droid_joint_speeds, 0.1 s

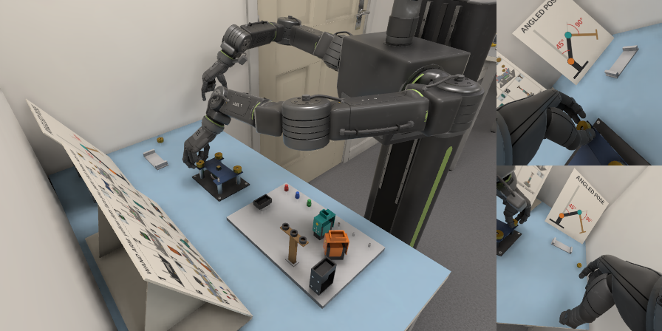R joints 117 83 -109 123 72 -67 43, 472 -341 151, 0 0 -100, 100 0 0, 42, tips 13 2 105, 12 76 106, 5 37 62, -8 34 56, -18 33 50. L joints 90 -3 -100 72 55 -77 89, 580 -105 51, 0 0 -100, -99 -13 0, 21, tips 20 -23 104, 20 -57 105, 5 -57 105, -8 -34 55, -17 -33 50. Torso joints 570. Base. Camera 633 656 557, -21 -79 -57, -96 29 -4

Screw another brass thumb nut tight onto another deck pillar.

[0.00, 0.01, 0.00, 0.00, 0.00, 0.01, -0.01, 0.48, 0.000, 0.000, 0.000, 0.000, 0.000, 0.000, 0.000, 0.000, 0.000, 0.000, 0.000, 0.000, 0.000, 0.000, 0.000, 0.00, -0.01, 0.00, -0.01, 0.00, 0.00, 0.00, 0.68, -0.013, 0.003, 0.004, 0.000, 0.000, 0.000, 0.000, 0.000, 0.000, 0.000, 0.000, 0.000, 0.000, 0.000, 0.000, 0.000, 0.000, 0.000, 0.00]
